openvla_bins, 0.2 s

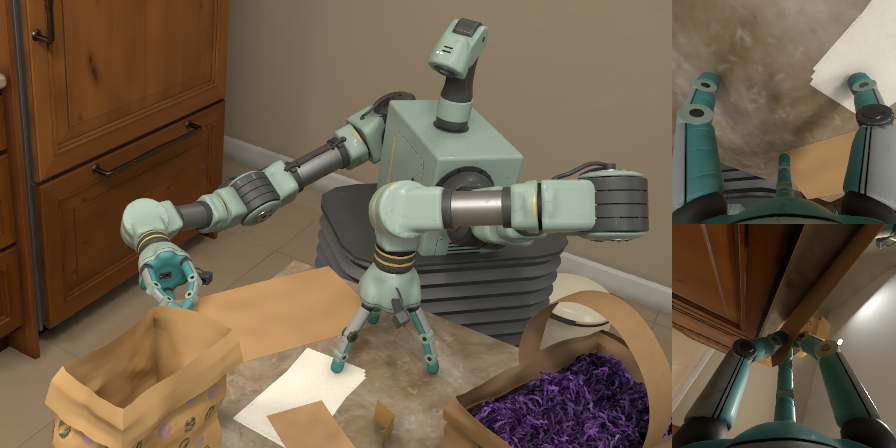R -245 137 1340, 41 57 -71, 12 -80 -58, 0, tips 0 -4 147, 3 7 146, -8 7 147. L 69 189 1284, -9 88 47, -81 21 -55, 142, tips 0 82 147, 72 -41 147, -72 -41 146. Camera 1711, 11 -86 -49

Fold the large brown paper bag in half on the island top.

128 128 128 128 128 128 84 128 128 128 128 128 128 128 128 128 128 128 128 128 128 128 255 128 128 128 128 128 128 128 128 128
